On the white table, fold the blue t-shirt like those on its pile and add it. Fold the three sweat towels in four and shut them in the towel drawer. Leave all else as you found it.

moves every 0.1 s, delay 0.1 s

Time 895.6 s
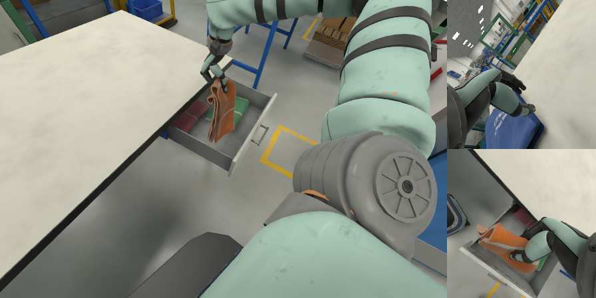C555 R502591367549582471429557542010t511520605i520541605m503543606e559517340 L366577251489599512567517428035t513485605i517437606m503437606e390527154 E457549

R488479481
R488486481500502499500
R487492481500502500500
R486495479499502500500
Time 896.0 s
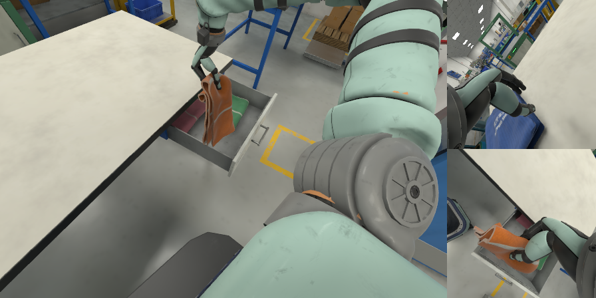C555 R496584359548582470431557544010t511520605i520541605m503543606e559513339 L365577251488599512567517428035t513485605i517437606m503437606e389527154 E457549

R485495477499502500500
R484495476500503500500
R483495474
R482495473500502501500e483490499
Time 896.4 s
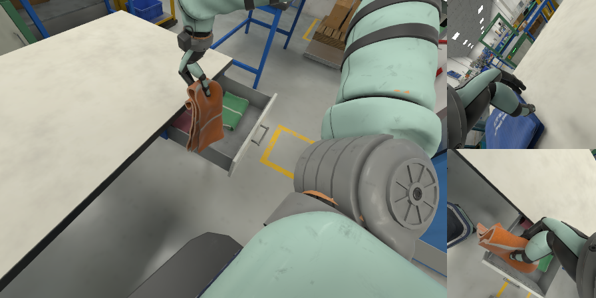C555 R489582348547582468432557547010t511520605i520541605m503543606e554511339 L365577251488599512567517428035t513485605i517437606m503437606e390527154 E457549

R481496472500503501500e481488498
R480496472
R480497471500502500500
R480497471500503501500
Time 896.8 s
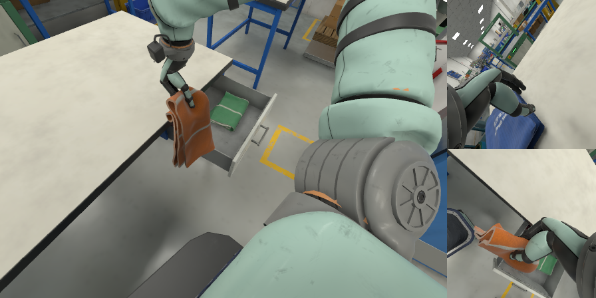C555 R480581336546583467434556549009t511520605i520541605m503543606e546506338 L365577251488599512567517428035t513485605i517437606m503437606e389527154 E457549

R481497472
R481497472499502501500
R481498472499503500500
R482498473500503500500
